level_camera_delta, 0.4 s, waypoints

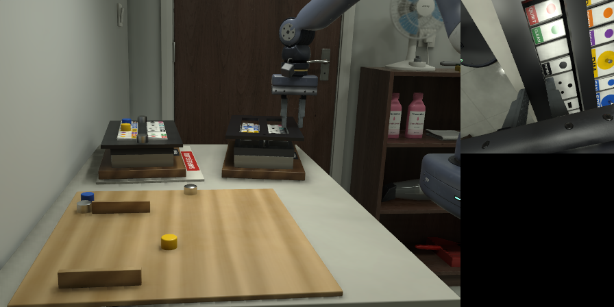R 163 201 1192, 0 100 -1, -100 0 5, 30. Base. Camera 308, 1 23 97, 100 -2 0

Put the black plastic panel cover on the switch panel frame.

R500506500500500500489 B500500500
